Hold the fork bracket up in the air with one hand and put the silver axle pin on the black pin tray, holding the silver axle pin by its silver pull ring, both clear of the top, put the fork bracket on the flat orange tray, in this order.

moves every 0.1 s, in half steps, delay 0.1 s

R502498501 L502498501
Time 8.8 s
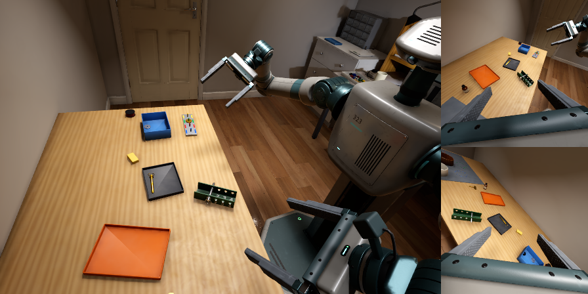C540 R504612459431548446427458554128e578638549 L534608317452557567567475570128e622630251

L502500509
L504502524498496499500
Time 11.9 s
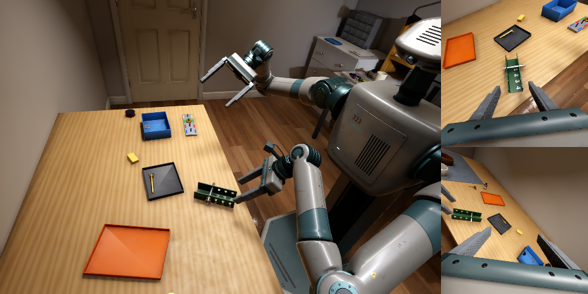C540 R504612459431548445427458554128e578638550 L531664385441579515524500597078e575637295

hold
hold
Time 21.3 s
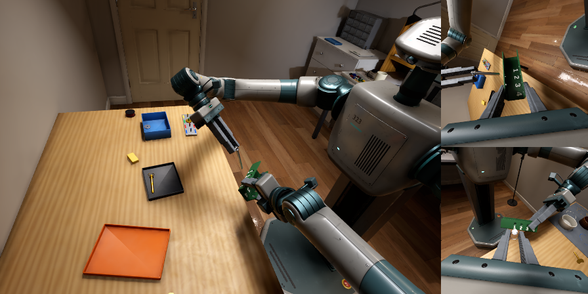C540 R524630400566565463458491410024e518622493 L537648376476565572565566463050e601597257

hold
R489504501498504499500 L502498499501496498500
R470510503499510498500 L502498499500492494500
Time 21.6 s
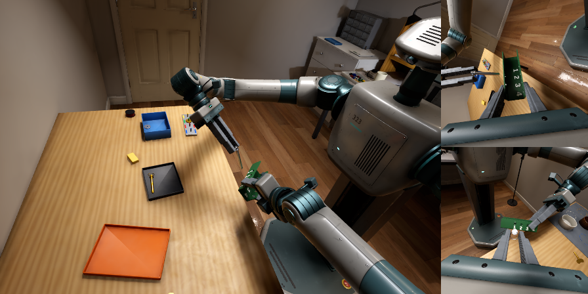C540 R524630400566565463458491410024e518622493 L537648376476565572565566463050e601597257

R443522506498522493500 L501498498499484487500
R420530506496530491500 L501498498499478481500
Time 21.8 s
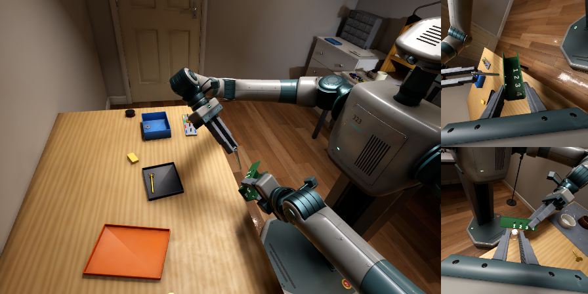C540 R521631401565565460455491411024e519623494 L537648375475565571568565465050e601596257

R400538509496538491500 L499500496500472477500
R390542511494540490500 L499500496498468475500
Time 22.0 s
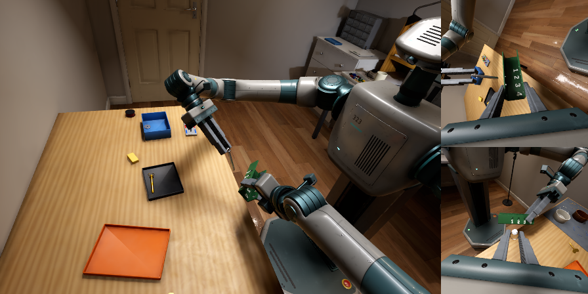C540 R516633401564563455448491415024e519624495 L537648375474567570572561468050e601595257

R386544510497542489500 L500500494498466475500
R384544509495544488500 L500500494498466475500
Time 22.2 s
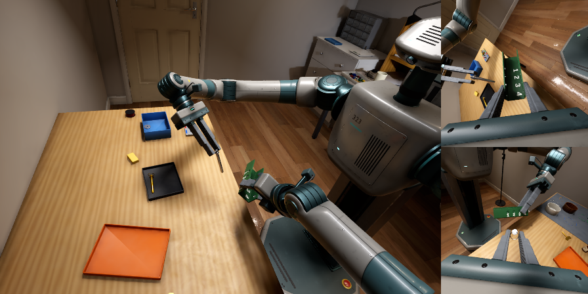C540 R503638402559559445436492424024e521626497 L536648375473570566581554477050e599591259

R382544511497544489500 L500500494498466475500
R382546511496544491500 L500500494499466473500
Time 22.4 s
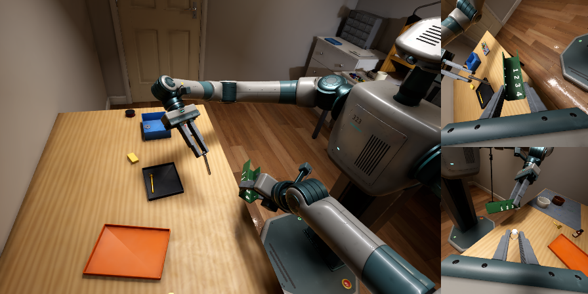C540 R496641403555556439429494430024e521627497 L536649374471572564586549483050e599590259

R383546511496544491500 L500500494499466473500e483472516
R390550509496540491500 L502500494499466473500
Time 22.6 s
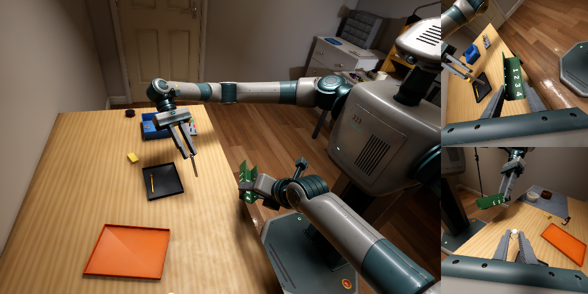C540 R485645404549554431420496440024e521628497 L536649374471575560591542492050e598588260

R414558507498532493500 L502500494498468475500
R441566505497524495500 L502498494500468475500
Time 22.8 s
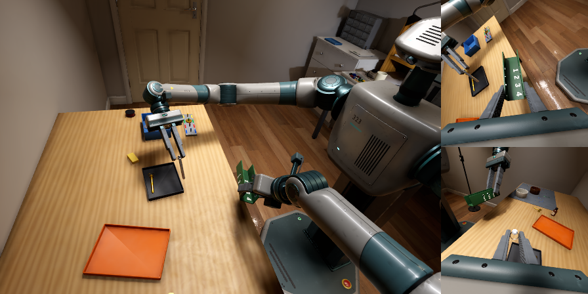C540 R475649405541551425413498451024e521629496 L536649373471577557594533502050e596585262

R468568502 L502500494500468475500
R487566503502506501500 L502498494500468477500
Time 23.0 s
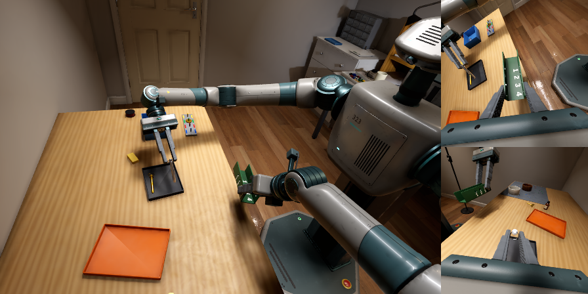C540 R468657406536550421409499459024e522633494 L535649373472580553596524513050e594582264

R493560513511502505500 L502498494499474481500
R489552526520502509500 L503498497500480485500
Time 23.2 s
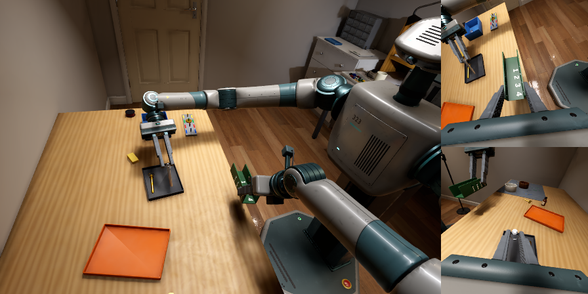C540 R466662406535550420408499460024e522634493 L535649372473582551596519521050e594581264

R484544539529500514500 L503498497501488490500
R482544545537500516500 L502498499
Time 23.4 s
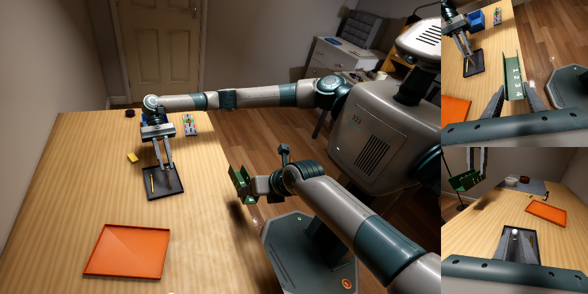C540 R465667408533554423408500460024e522634493 L535650372474584548595514527050e593580265

R484542539539500516500 L502498499501498498500
R488540530539500516500
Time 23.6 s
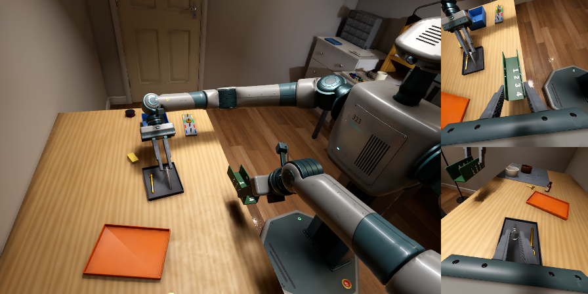C540 R464671412530563429408499460024e521632494 L535649372475584548595512530050e593580266

R493532519533500515500
R497524512526500511500
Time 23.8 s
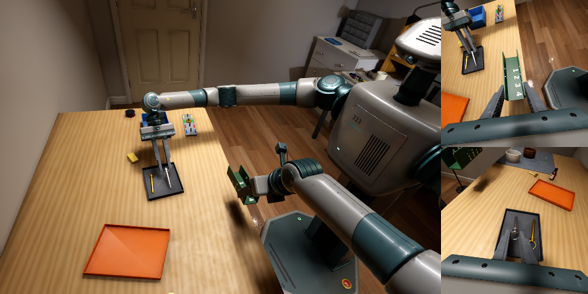C540 R462675414527573437408500460024e521630495 L535650372475584548595511530050e592580266

R500514506516500508500
R501508504509500504500
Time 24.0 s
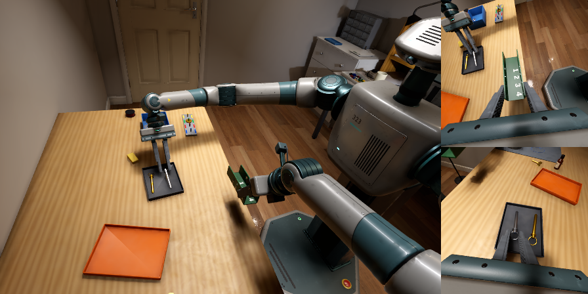C540 R462678416524579444408500460024e521629495 L535650372475584548595511530050e592580266

hold
R502500501502500501500
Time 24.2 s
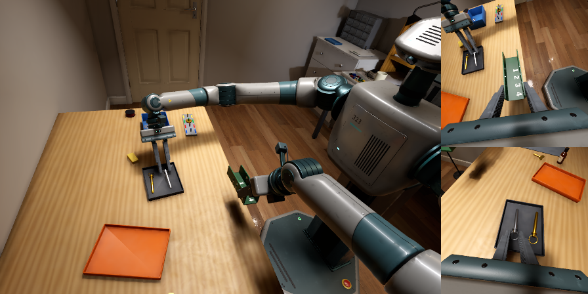C540 R461679416523581446408499460024e521628495 L535650372475584548595511530050e592580266

hold
hold
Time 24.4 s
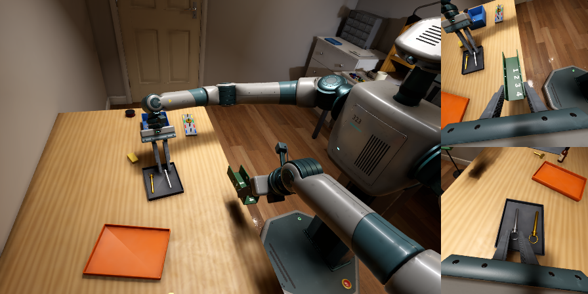C540 R461679416523582447408500460024e520628495 L535650372475584548595511530050e592580266

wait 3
R505498497
hold
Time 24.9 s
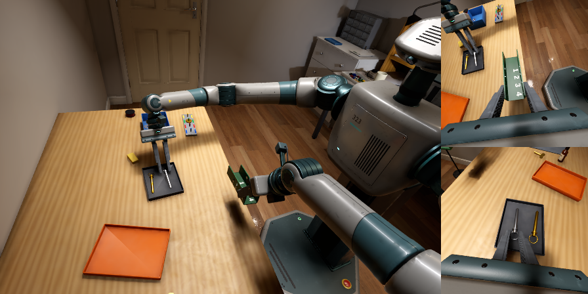C540 R461679416523582447408500460024e520628495 L535650372475584548595511530050e592580266

hold
hold
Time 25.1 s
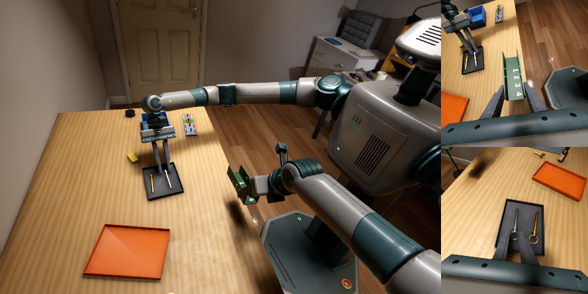C540 R462679416523582447408500460024e520628495 L535650372475584548595511530050e592580266

R502498501500500500510
R502498501500500500508
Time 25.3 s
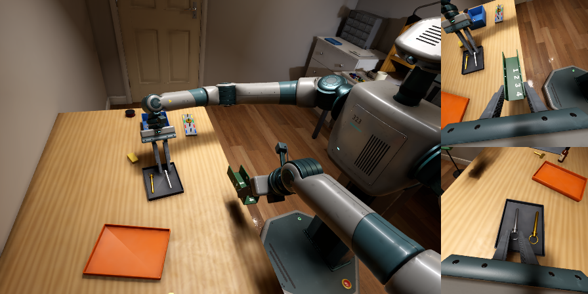C540 R462679416523582447408500460028e520628495 L535650372475584548595511530050e592580266

hold
hold
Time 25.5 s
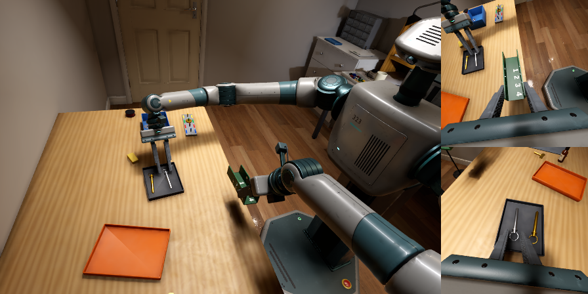C540 R461679416523582447408500460031e520628494 L535650372475584548595511530050e592580266

R502496499 L501498498500498500500
R501486502 L487498493502494501500
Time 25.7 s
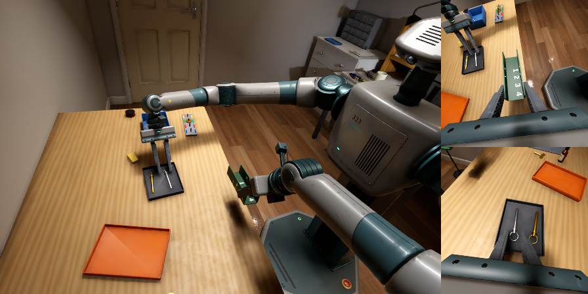C540 R461679416523582447408500460031e520628494 L535650372475584548595511530050e592580266

R500470506 L469500484502488501500e497502503
R496448515 L442504470504478501500e498506501
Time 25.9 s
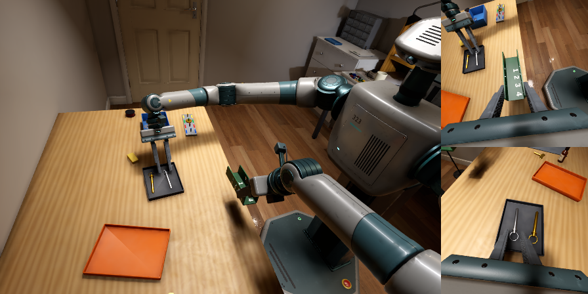C540 R461678416523582447408500460032e520628495 L534650371474584547594511532050e592580266

R493432521e492462506 L416506458506468502500e493510502
R487418534496500499500 L398506449506462500500e491518504
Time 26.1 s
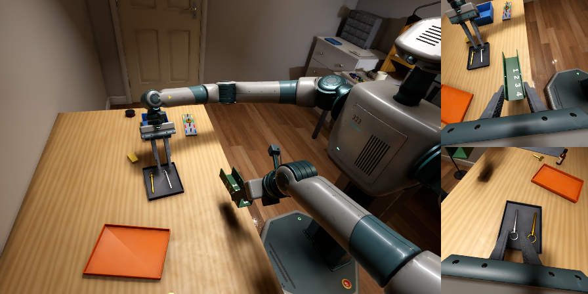C540 R461674418523582447408500460032e520627495 L528650369471584546592511538050e592580266

R485414544491500496500 L386508444508458500500e485518509
R480414553487502495500 L381508440508456502500
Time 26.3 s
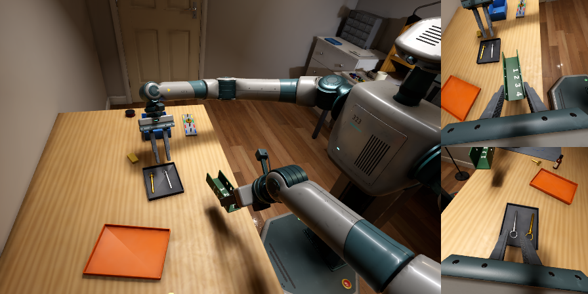C540 R459667421523581446408500460032e520622497 L519651364466583544587509549050e592581266

R480420553487502495538 L379510440508454502500
R485436544489500495500 L379508440506454502500
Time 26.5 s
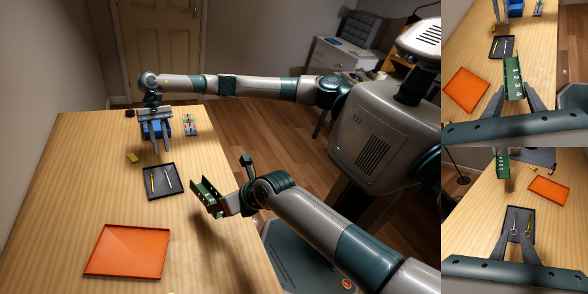C540 R457659426524578443408500461032e519619498 L508652359460582541579508560050e590582267

R490450530493500496500 L382508438506454502500
R495468519495500497500 L382508438506454502500e462516536
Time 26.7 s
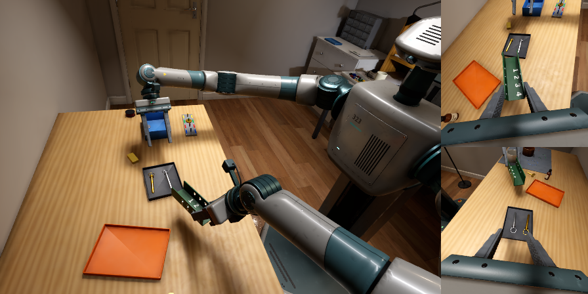C540 R456654430525576440408500461070e519616498 L497653354455582537570507571050e588584269

R497480510 L382508438508454502500e461516538
R501490504 L380508438508456502500e455516546
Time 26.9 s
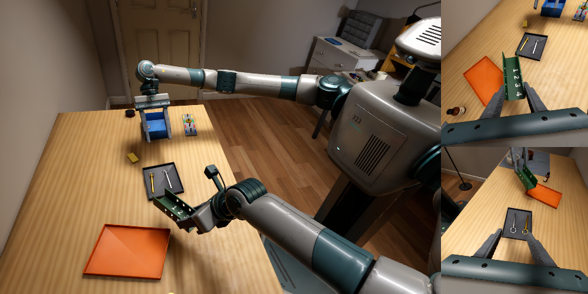C540 R455651432526575439408500461070e518614498 L484655347450581531557504582050e583586273

L382510438508456502500
L389522442505458503500
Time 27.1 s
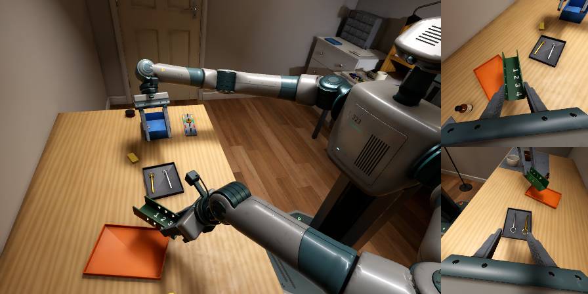C540 R455651432526574438408500461070e518614498 L476655343447581527549503587050e582586275

L404534448505462503500
L437546465503474503500
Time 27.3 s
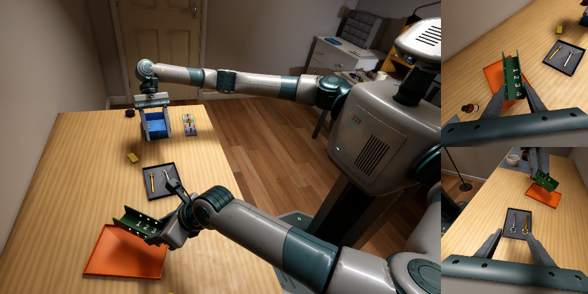C540 R455651432526574439408500461070e518614498 L464659337443580520535501594050e576590281

R504496499 L470550482501486502500
L493542494
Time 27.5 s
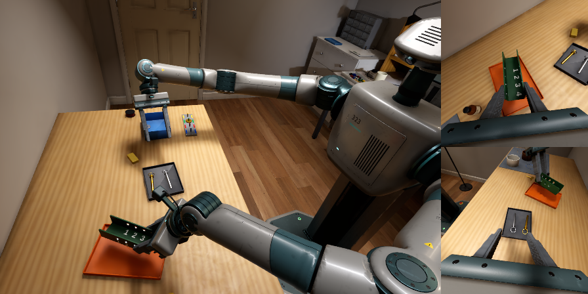C540 R455651432526575439408500461070e518614498 L460664334442580518529500596050e574593284

L502528499
hold
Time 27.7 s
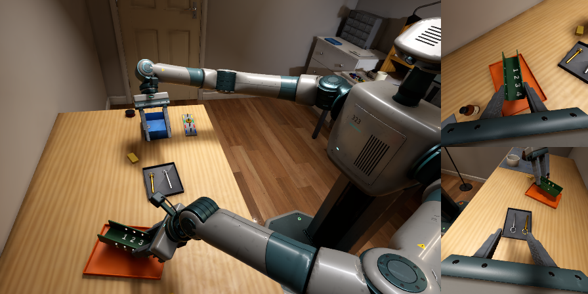C540 R455651432526575439408500461070e518614498 L460666334442579517529501596050e574594284

L502502501
hold
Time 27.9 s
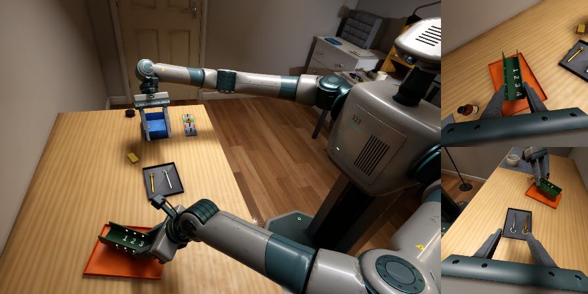C540 R455651432526575439408500461070e518614498 L460667334442579517529501596050e574595284

hold
hold
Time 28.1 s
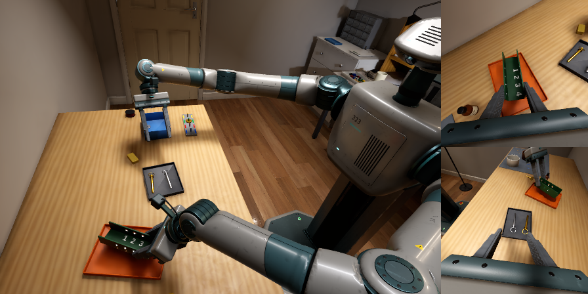C540 R455651432526575439408500461070e518614498 L460667334442579517529501596050e574596284

hold
hold
L504496499
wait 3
L504508501
L504522501
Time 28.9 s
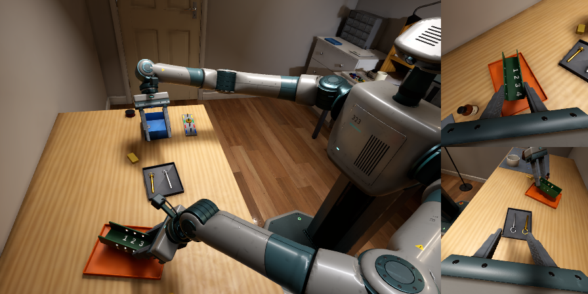C540 R455651432526575439408500461070e518614498 L460667334442579517529501596050e574596284

L503538503
L504542501
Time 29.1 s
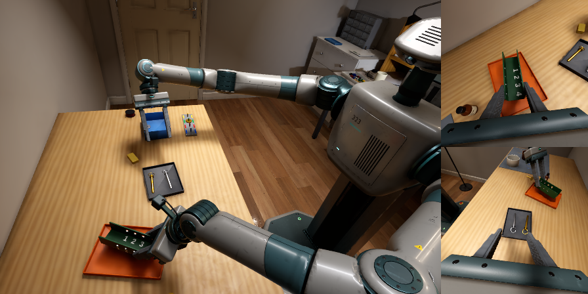C540 R455651432526575439408500461070e518614498 L460669334442579517529501596050e573596284

L504536501
L504524499
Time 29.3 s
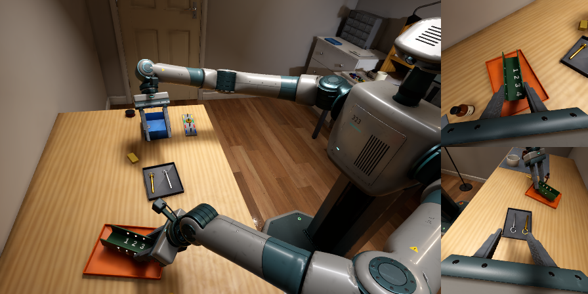C540 R455651432526575439408500461070e518614498 L460674335442580517529501596050e573600285

hold
hold
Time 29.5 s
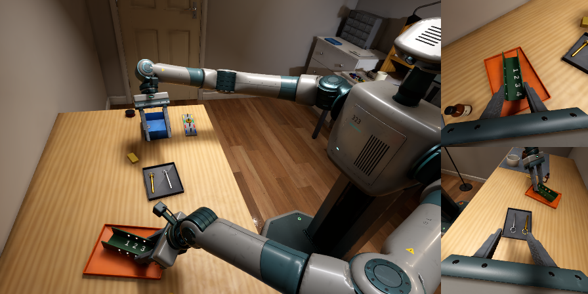C540 R455651432526575439408500461070e518614498 L460676335442580517529501596050e573601285

hold
L502498499
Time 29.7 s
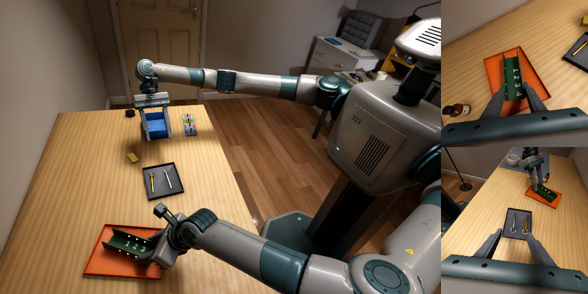C540 R455651432526575439408500461070e518614498 L460677335442579517529501596050e573601285

L502500499500500500511
hold
hold
